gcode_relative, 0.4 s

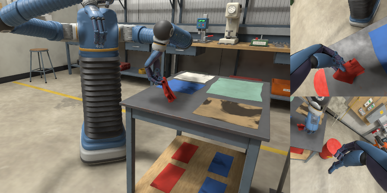R 770 -33 1063, -5 -1 -100, 96 26 -5, 42, tips 15 13 144, 23 70 142, 6 70 142, -11 71 138. L 862 244 882, 18 39 -90, 38 82 43, 0, tips 12 -32 144, 24 -44 143, 7 -46 144, -11 -42 137. Camera 1753 -79 1141, -91 25 -34, 26 97 2

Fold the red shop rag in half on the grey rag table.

T1 G91 G1 X0.1 Y-0.6 Z-0.1 A0.0 B0.0 C0.0 S41.8
T2 G91 G1 X-17.3 Y-37.2 Z-39.6
